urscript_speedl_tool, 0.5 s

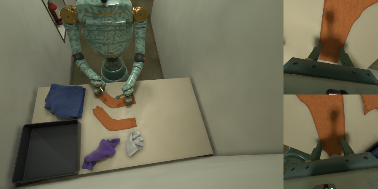R -249 1154 542, -1 100 1, -62 0 -78, 57. L -14 1153 474, 0 100 -1, -24 0 97, 57. Base. Camera 1186, 9 90 42, 100 -10 0

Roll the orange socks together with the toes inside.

speedl(in_tool([0.001, 0.000, 0.036, 0.00, 0.00, 0.00]), a=5) # right
rq_move(123) # right
speedl(in_tool([-0.001, 0.001, 0.036, 0.00, 0.00, 0.00]), a=5) # left
rq_move(124) # left
set_base([0.000, 0.000, 0.000])
